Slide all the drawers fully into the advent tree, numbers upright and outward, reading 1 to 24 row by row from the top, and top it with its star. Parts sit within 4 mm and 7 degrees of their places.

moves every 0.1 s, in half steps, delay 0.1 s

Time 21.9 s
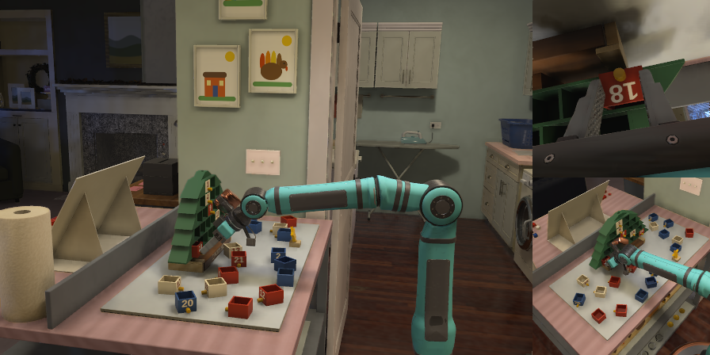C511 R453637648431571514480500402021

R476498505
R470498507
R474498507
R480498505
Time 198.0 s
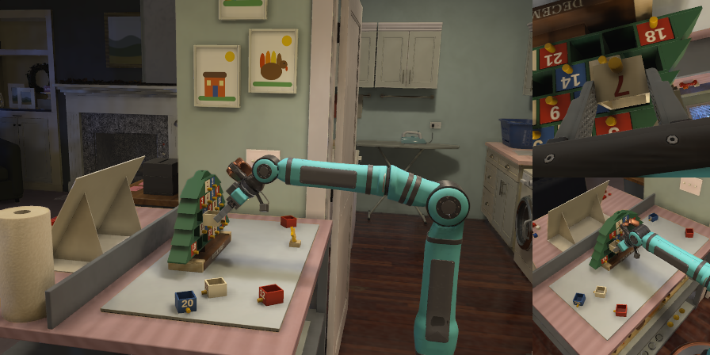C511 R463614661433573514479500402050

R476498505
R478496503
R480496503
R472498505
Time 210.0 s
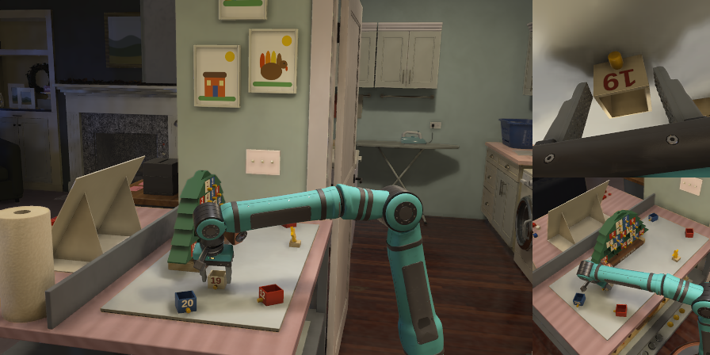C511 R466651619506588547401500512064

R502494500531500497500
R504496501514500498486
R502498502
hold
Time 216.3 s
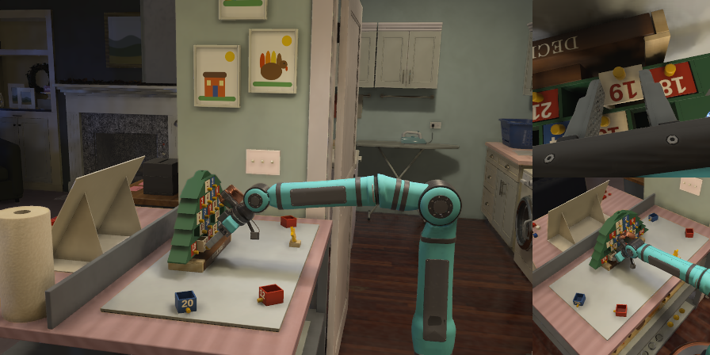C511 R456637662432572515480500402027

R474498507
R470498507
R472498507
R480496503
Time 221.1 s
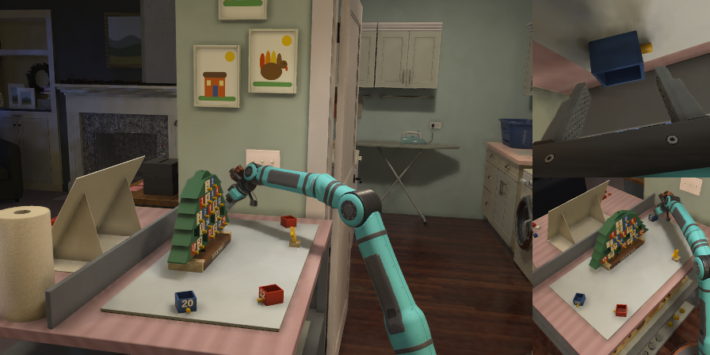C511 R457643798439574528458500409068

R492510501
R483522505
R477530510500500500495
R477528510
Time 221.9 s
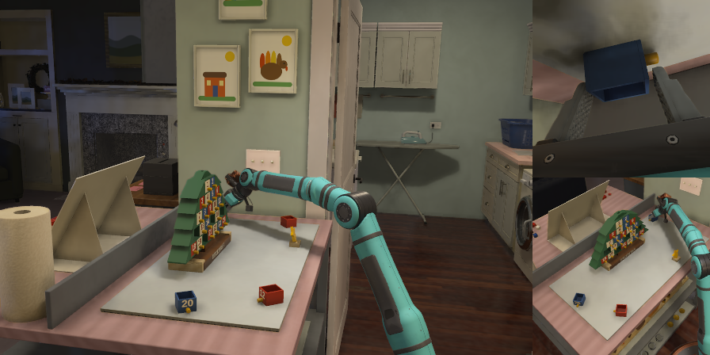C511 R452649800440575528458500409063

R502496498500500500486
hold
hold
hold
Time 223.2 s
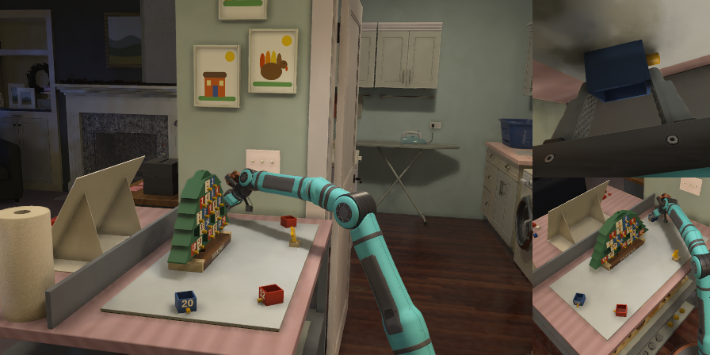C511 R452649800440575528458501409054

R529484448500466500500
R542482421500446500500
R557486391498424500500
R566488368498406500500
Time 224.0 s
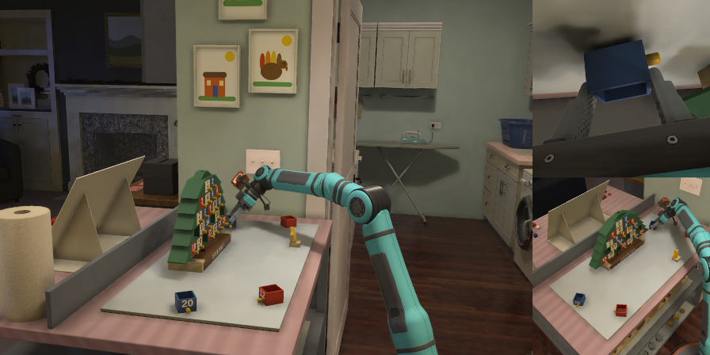C511 R467647768438575478535501406054

R552502390497420500500
R539508419496440498500
R524510452496464498500
R513508475499482498500
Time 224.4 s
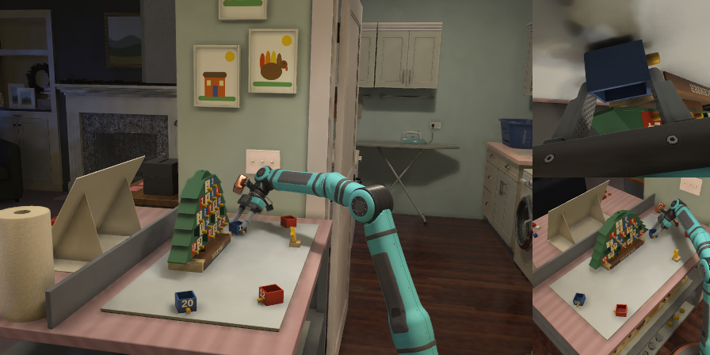C511 R476648751453575453571501430054

R506504490
hold
hold
hold
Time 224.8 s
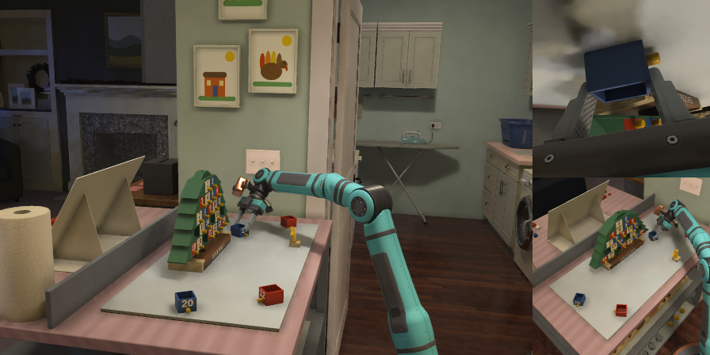C511 R477649749456575450575500433054

R501498497500500500515
hold
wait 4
R501484497500504500500
R503472496500510500500
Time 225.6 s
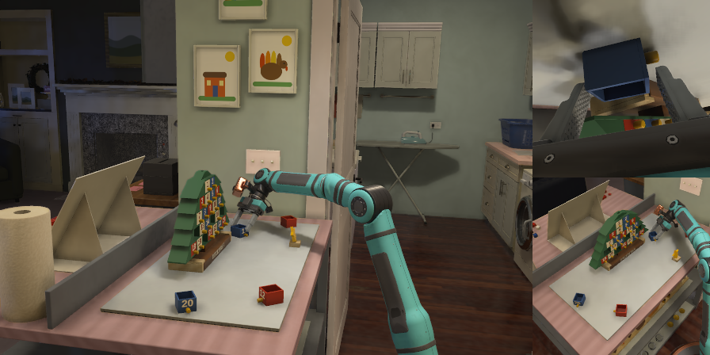C511 R477649749456575450575500433069

R504460495500526500500
R507456492499542503497
R510460490499562503500
R515470486499576503500
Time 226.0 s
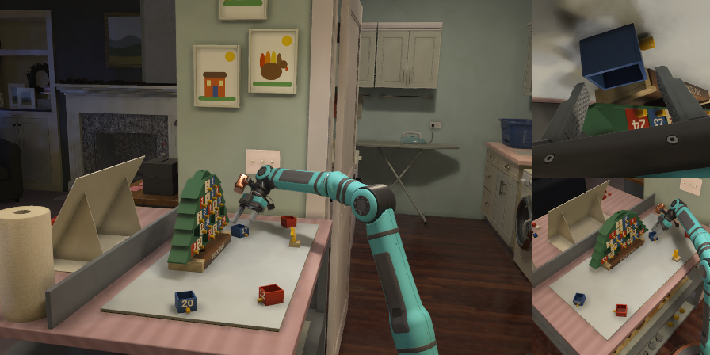C511 R477643749448574457563499423066

R518484483500588503500
R518494482501596504500
R520502480502600504500
R521504480502598504500
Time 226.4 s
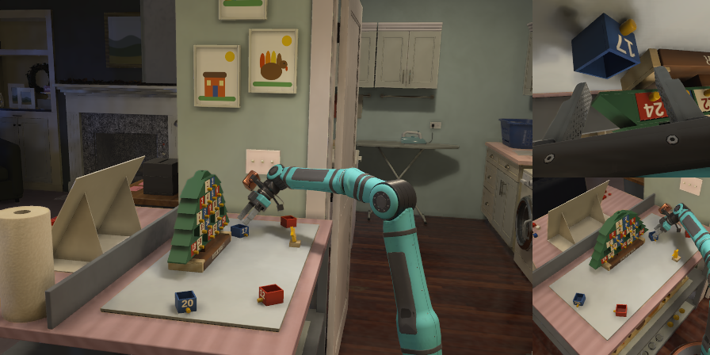C511 R479641747434573482525499403066

R520504482503592503500
R518502484503586503500
R515502485504580502500
R516502485502574502500
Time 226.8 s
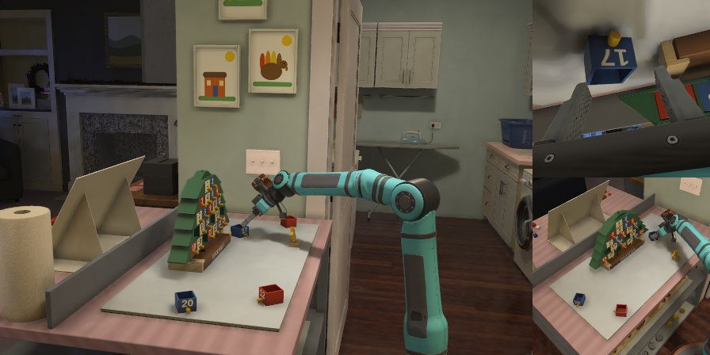C511 R482642744433572519472500404066

R512500486502562502500
R510500489502546501500
R505498492503530501500
hold
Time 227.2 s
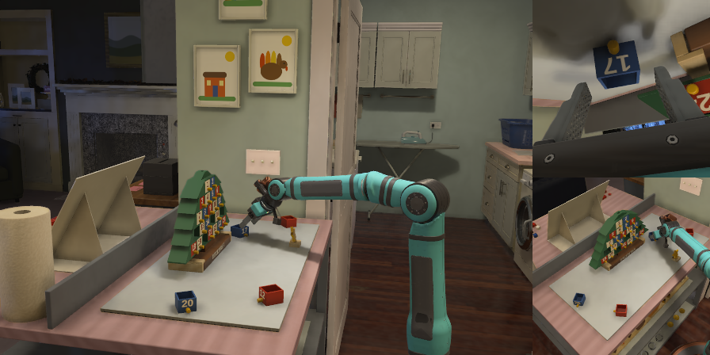C511 R484643742446571545437500423066

hold
hold
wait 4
R503498501
hold
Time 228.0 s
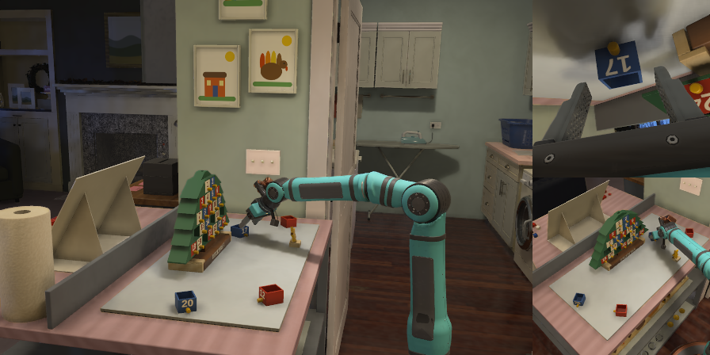C511 R484643742448571547433500425066

hold
hold
hold
R496504502
R492512506
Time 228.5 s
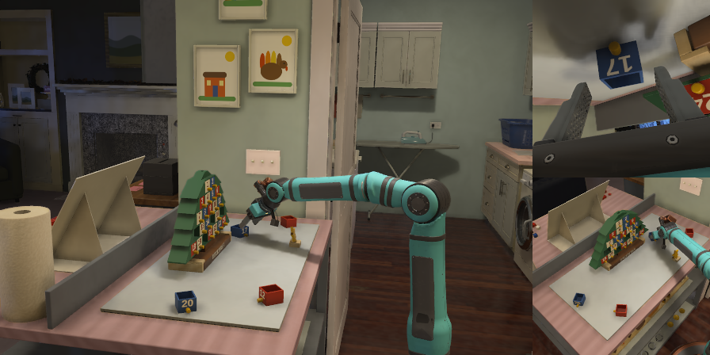C511 R485643742448571547433500425066

R482526514500498500500
R478534518500498500493
R479534520
R485526515
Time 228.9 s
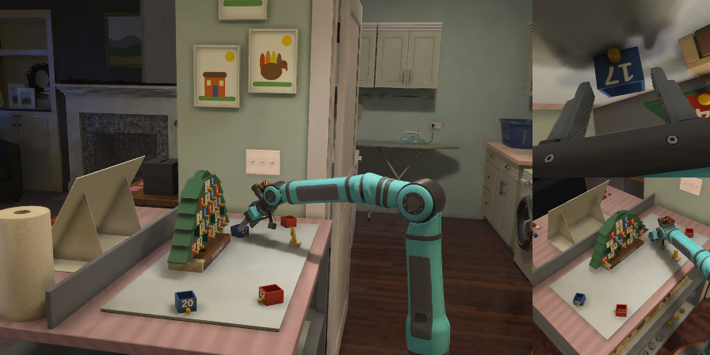C511 R481648745447571547434500425059

R491514509
hold
hold
hold
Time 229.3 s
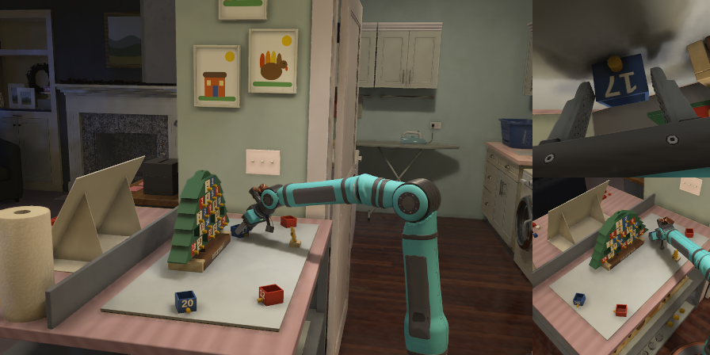C511 R480651747447571547434500425059

R501498497500500500485
hold
hold
hold
R501498497500500500493
R501498497500500500504
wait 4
R507486496500498500500
R514472493500496500500
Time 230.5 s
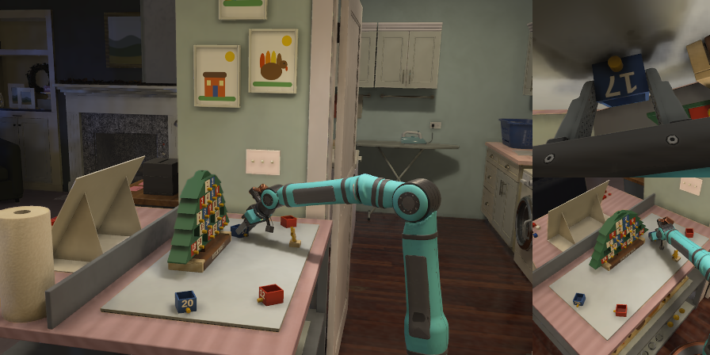C511 R480651746447571547434500425050

R523448484501490502500
R526430471501484502500
R519416448500470500500
R509412428500458500500
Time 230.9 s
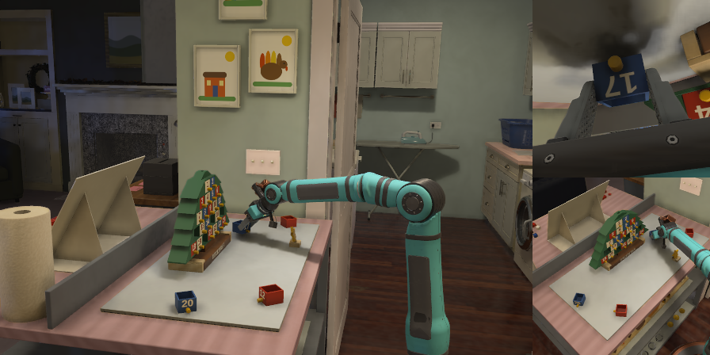C511 R483643744444571543439500421050

R491414411500446500500
R480422403500442500500
R469436413500448500500
R468452430500458502500
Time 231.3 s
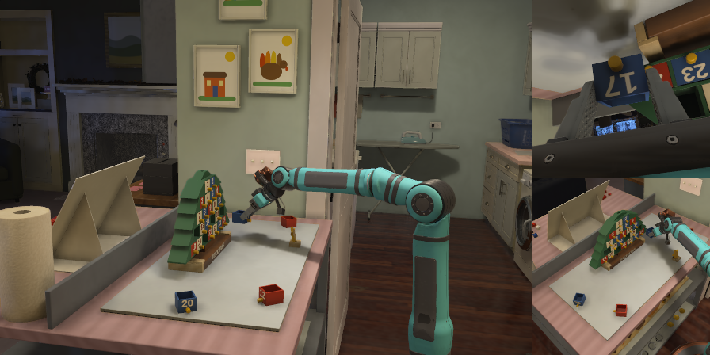C511 R482631732436571528460501408050

R472470458498472502500
R479484479
hold
hold
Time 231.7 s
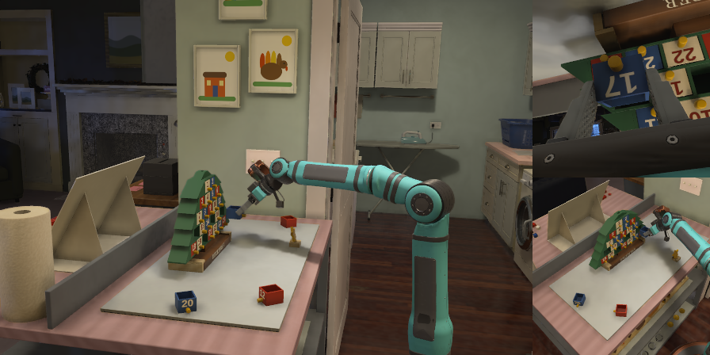C511 R477624723431571515479500402050

hold
hold
R490500500
R480500501
R474500503
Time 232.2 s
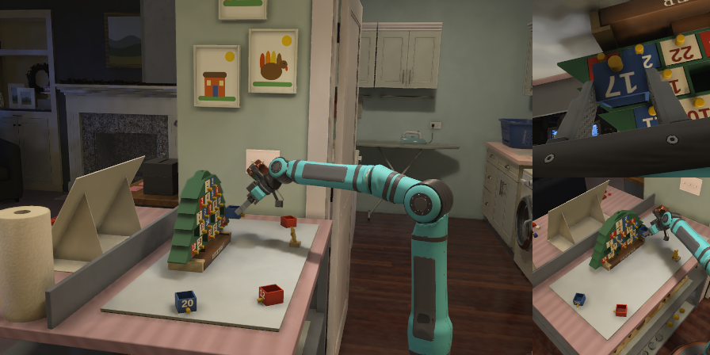C511 R476624723431571515479500402050

R474498505
R478498503502500500500
R480496503
R474498503
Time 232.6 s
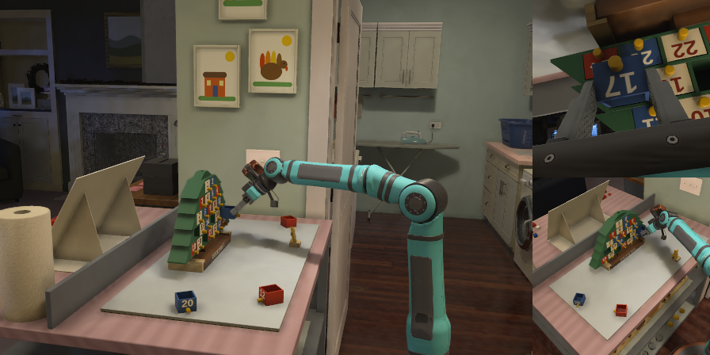C511 R472625724431571515479500402050

R464498507
R460498507
R464498505
R478496501
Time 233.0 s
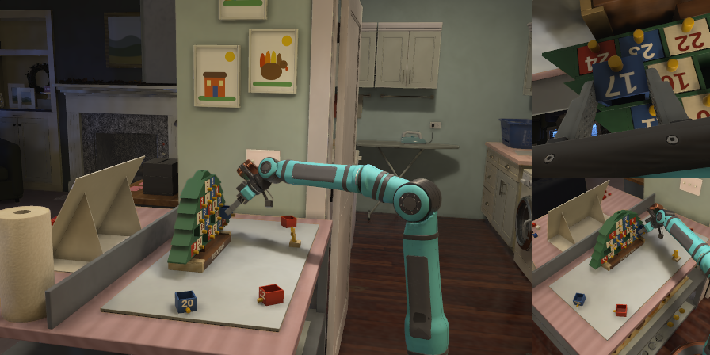C511 R465625725431571515479500402050

hold
hold
hold
hold
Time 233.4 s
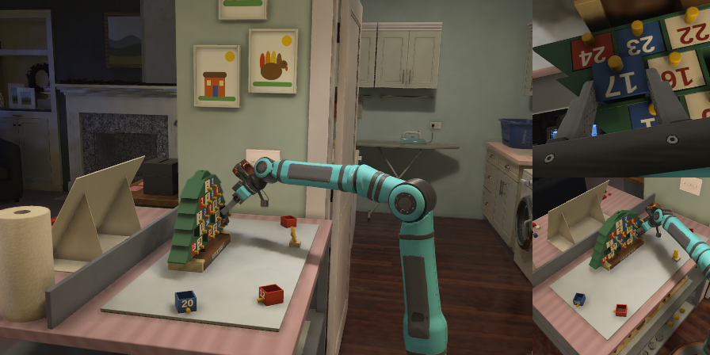C511 R463625725431571515479501402050

R502498498500500500510
R502496498500500500508
hold
hold
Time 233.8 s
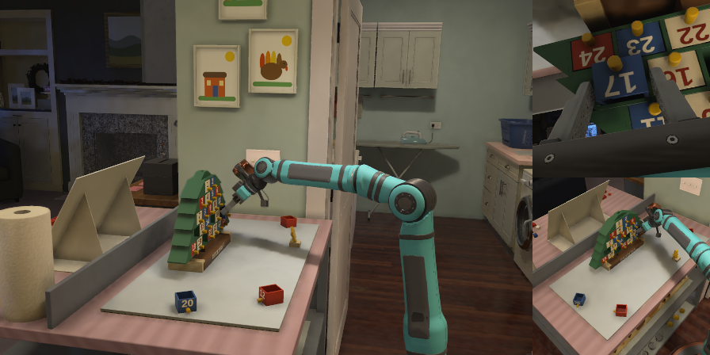C511 R463625725431571515479500402058

R510500496
R526504493
R536504491
R534500491
hold
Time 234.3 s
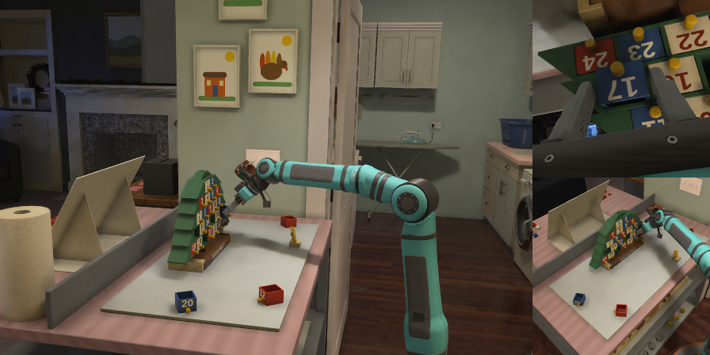C511 R467625725431571515479500402058

R510498496
R502498498500500500463
R498498498
R490496500
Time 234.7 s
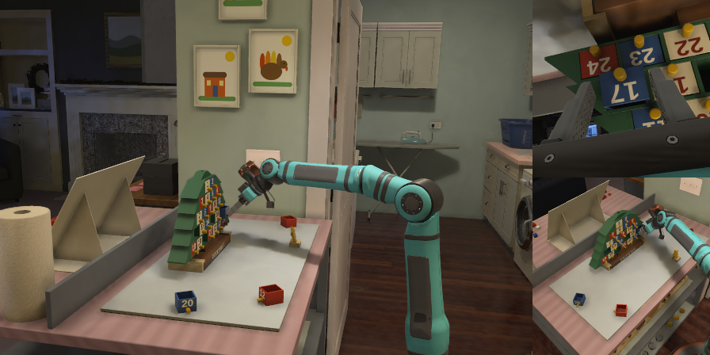C511 R469626724431571515479500402037

R478496503
R472496505
R472498503
R478498501
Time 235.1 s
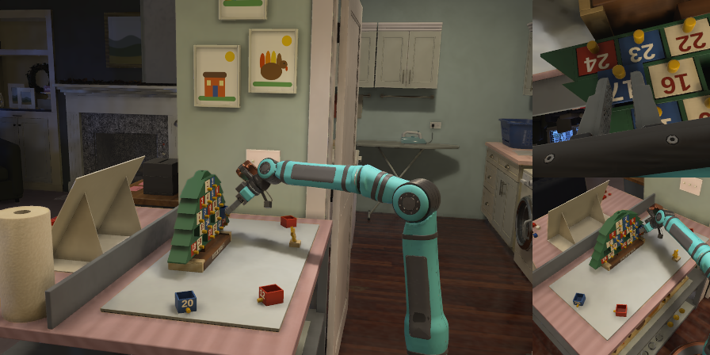C511 R465626725431571515479500402021

R484498502
R490496502
hold
hold
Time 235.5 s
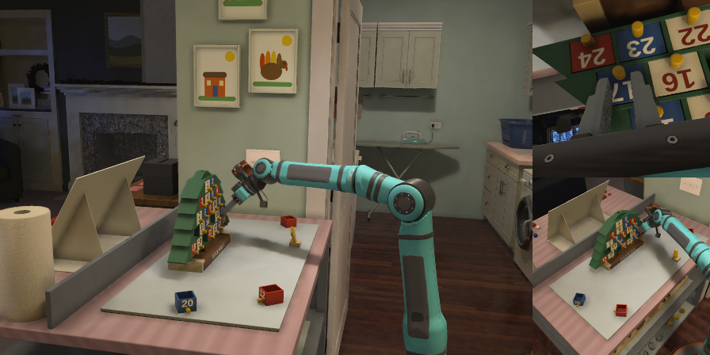C511 R462626726431571515479500402021

hold
hold
R512498494500506498500
R526498487498514496504
R545500465496530490500
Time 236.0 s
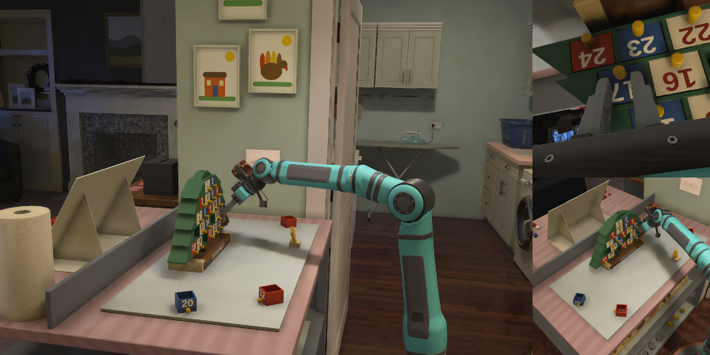C511 R463626725432572517477500403021

R556502440496544486512
R558506412494558482500
R553508393492566483520
R548510376489570482500
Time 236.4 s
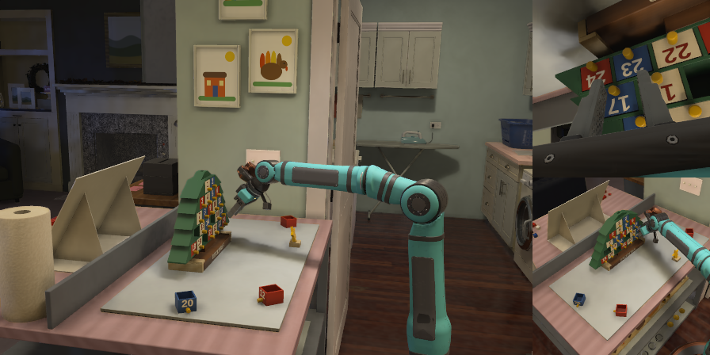C511 R473627713446578532450500414041

R543514363485574481509
R543516353483578483500
R541516346482580484509
R541516346478580487500
